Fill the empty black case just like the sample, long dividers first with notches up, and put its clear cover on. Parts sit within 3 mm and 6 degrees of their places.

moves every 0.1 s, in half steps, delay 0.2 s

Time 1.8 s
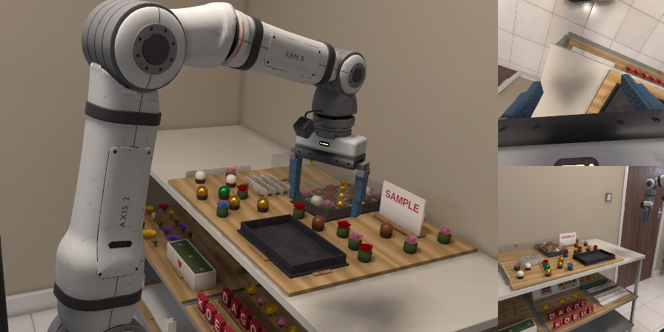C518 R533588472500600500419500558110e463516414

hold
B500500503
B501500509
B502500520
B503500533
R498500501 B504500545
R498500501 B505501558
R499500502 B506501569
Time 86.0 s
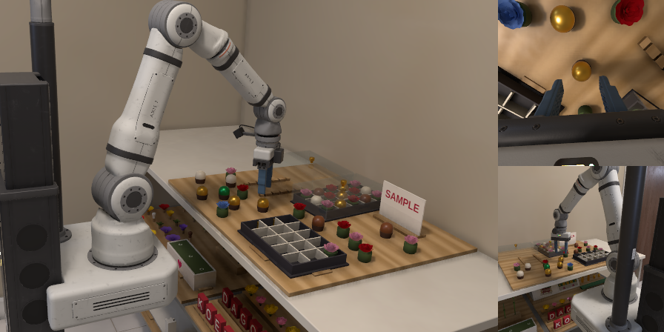C518 R515635614500600499530501595050e456521568

R500512500
R499526498
R499534498
R499534498
R500528500
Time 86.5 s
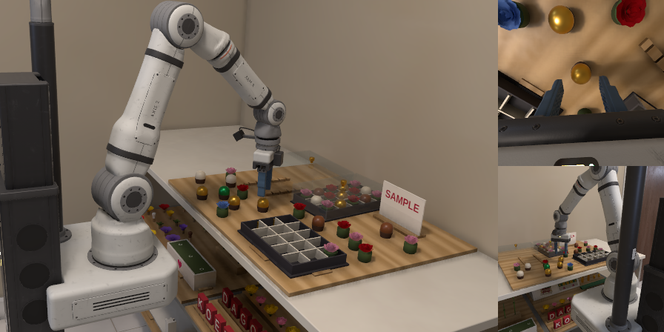C518 R515638614500600500530500595050e457521569

R500520500
R500512500
hold
hold
hold
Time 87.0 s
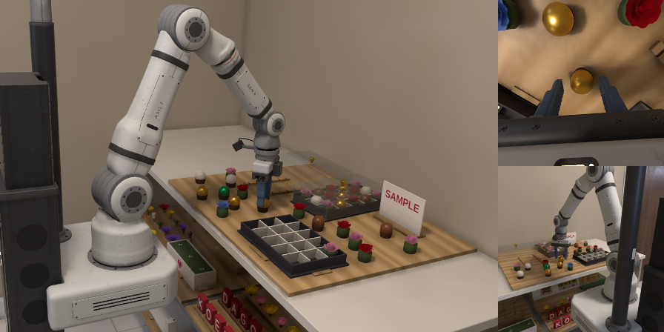C518 R515644614500600500530500595050e461523572

R500498500500500500479
hold
R500500500
hold
hold
hold
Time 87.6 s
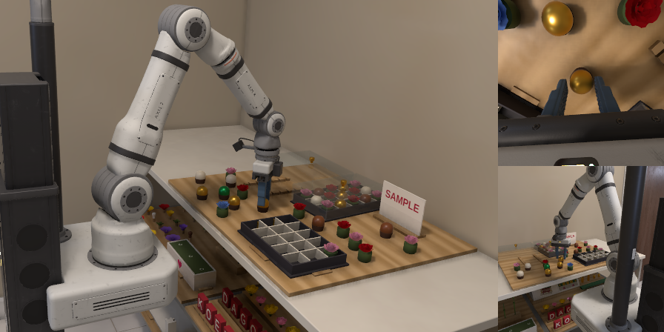C518 R515644614500600500530500595033e461523572

R499490498500500500496
R499472498
R504462493
R511464479
R524474457
R536484433
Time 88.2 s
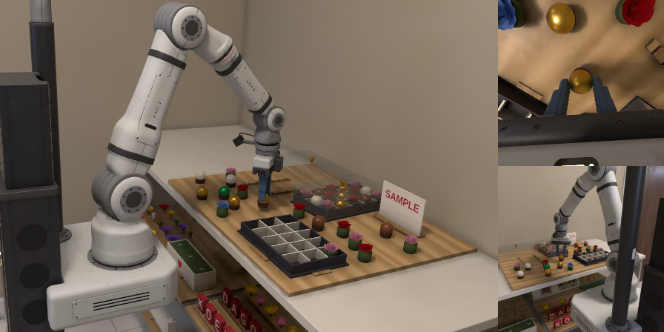C518 R515641613500600500530500595032e458522570

R544488416
R548490407
R550490405
R552490404
R551488402
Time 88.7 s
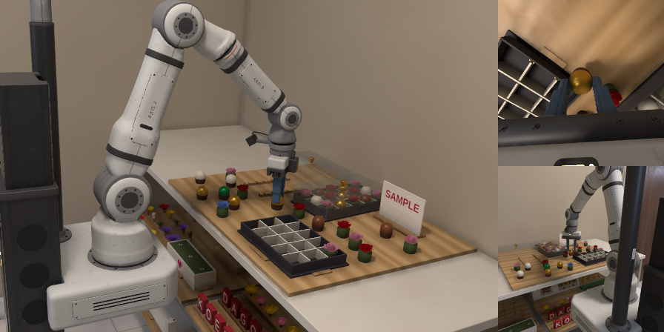C518 R525635595500600501530499595032e458520562

R551488402
R552490404
R552492404
R546494414
R537502428
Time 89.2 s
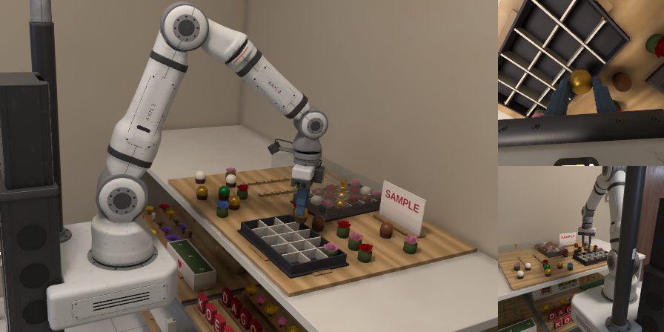C518 R539632569500600501530499595032e463521554

R525514454
R513528478
R505536495
R500538500
R498534501
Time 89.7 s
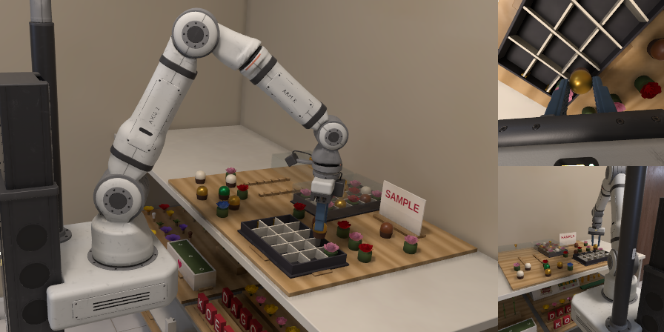C518 R547634553500600500530500595032e470524550

R498530501
R500520500
hold
hold
hold
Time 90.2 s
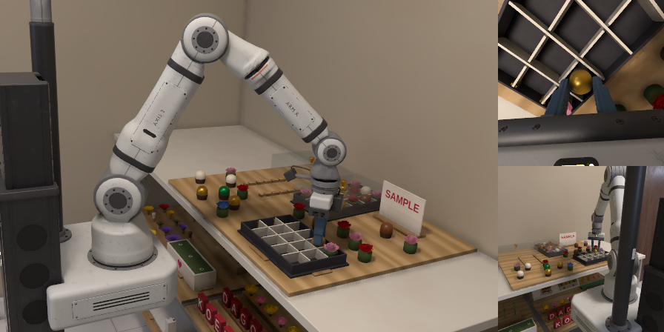C518 R547643553500600500530500595032e475526550

R500500500
R500500500500500500518
hold
hold
hold
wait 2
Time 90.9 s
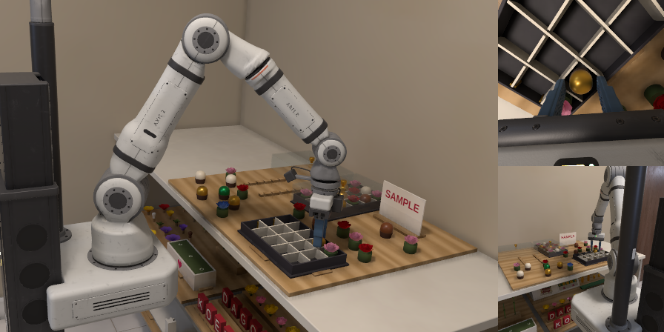C518 R547643553500600500530500595048e475526550

R500492500
R500476500
R503468505
R510468516
R525474531
R537480548
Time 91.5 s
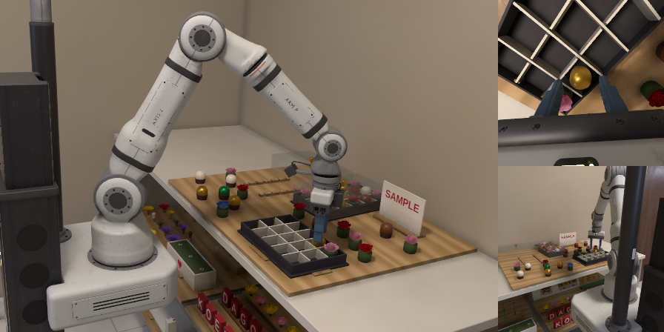C518 R547639553500600500530500595050e473525550

R547482562
R553482571
R553486571
R550492566
R540502552
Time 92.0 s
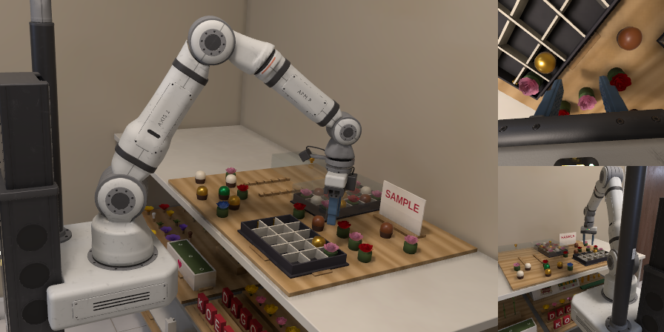C518 R558633567500600500530500595050e478528555

R525514533
R512518515
hold
hold
hold
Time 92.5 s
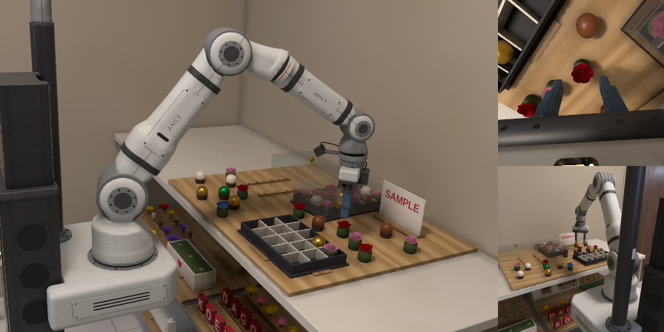C518 R567635578500600500530500595050e486534560

R500500500
R500502500
R499512502
R499524502
R498532501
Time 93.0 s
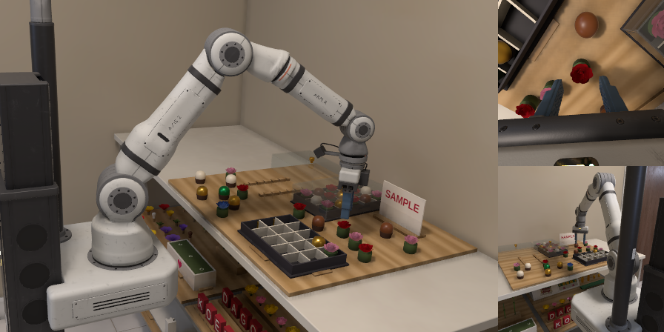C518 R567635578500600500530500595050e486534560

R498534501
R498528501
R500522500
R500512500
hold
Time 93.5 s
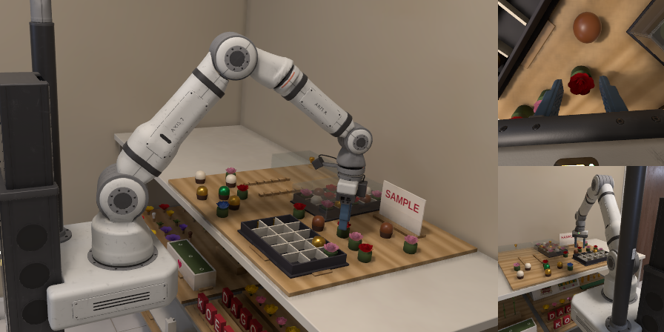C518 R567643579500600500530500595050e489536561

hold
hold
R500500500500500500481
hold
hold
hold
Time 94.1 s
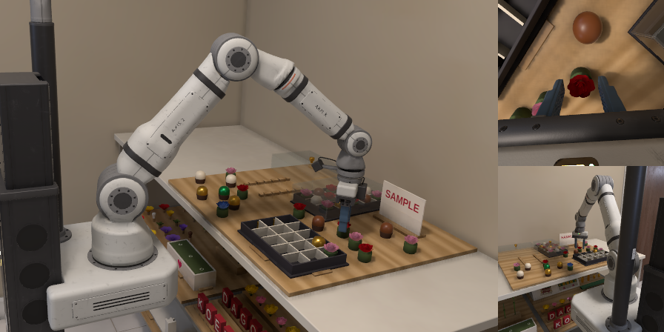C518 R567644579500600500530500595042e490536561

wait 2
R500490500
R500472500
R493462496
R481462489
R461466475
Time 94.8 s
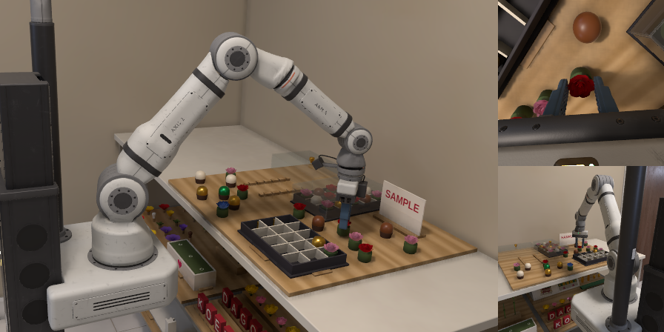C518 R567642579500600500530500595035e489535561

R441472462
R426476453
R419480451
R426486455
R442496466
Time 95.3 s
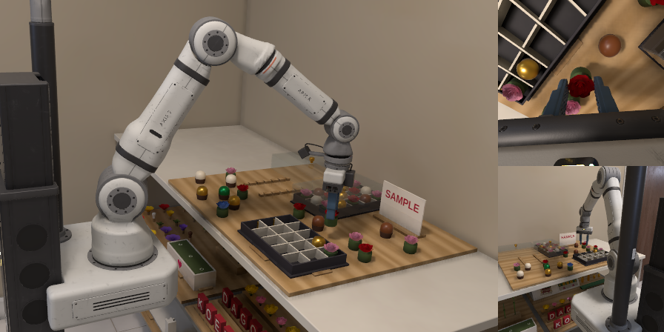C518 R557634572501600500530500595035e476527557

R464512480
R485526491
R497534497
R500536500
R500534500
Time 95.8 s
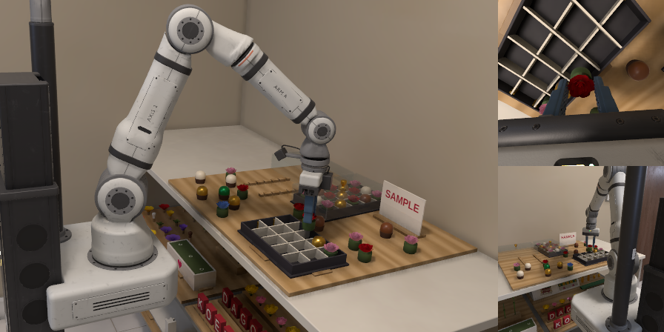C518 R541634564500600500530500595035e466522553

R500530500
R500520500
hold
hold
hold
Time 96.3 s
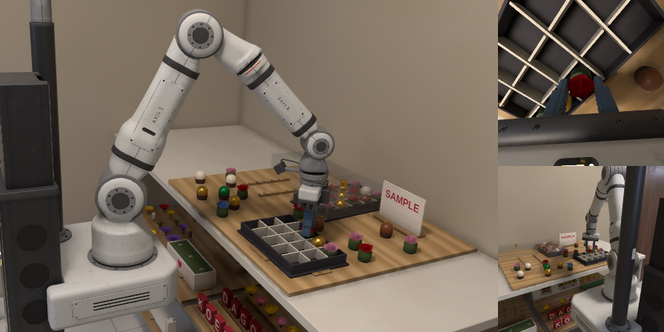C518 R541642563500600500530500595035e471524554

R500500500500500500515
hold
hold
hold
hold
hold
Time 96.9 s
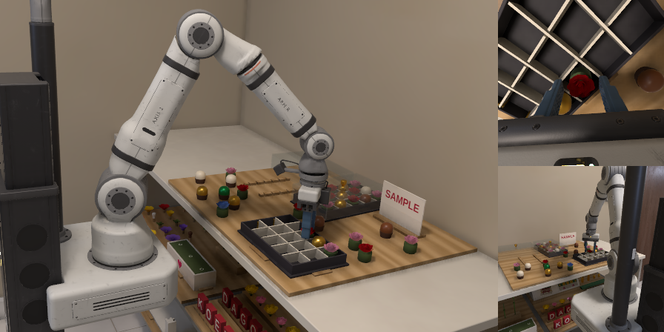C518 R541643563500600500530500595050e471524554

R500490500
R500474500
R504466509
R510466522
R517472543
R527476565
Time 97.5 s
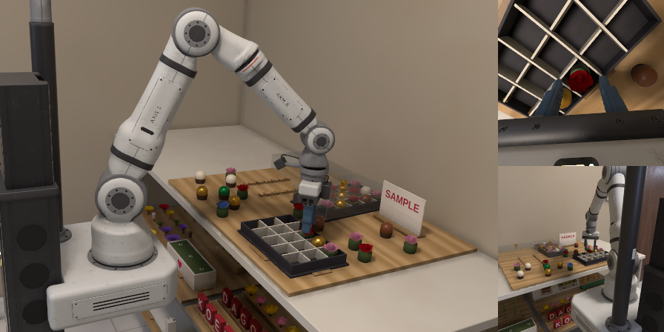C518 R542638564500600500530500595050e469523554

R533482578
R533488580
R527498565
R517514543
R507518521
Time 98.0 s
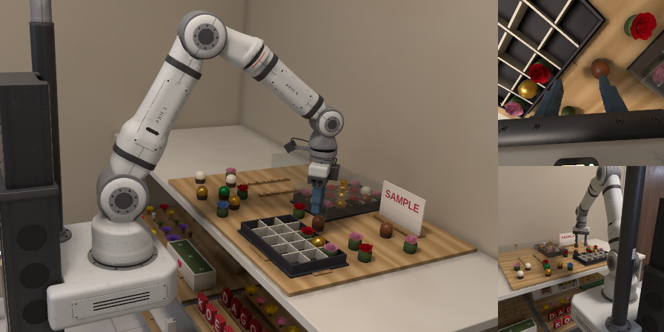C518 R549633581500600500530500595050e472525560

hold
R501500502
hold
hold
R499512498
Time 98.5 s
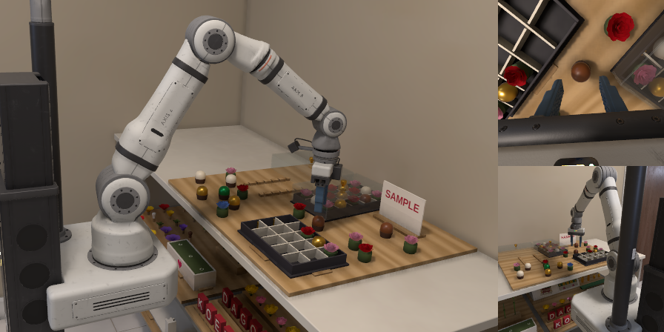C518 R551635587500600500530500595050e476528563

R499524498
R499532498
R499534498
R498530501
R500522500
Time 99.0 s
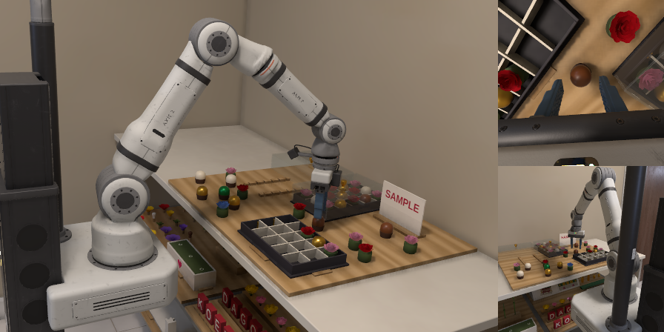C518 R551640587500600500530500595050e478529563

R500512500
hold
hold
hold
R500498500500500500478
hold
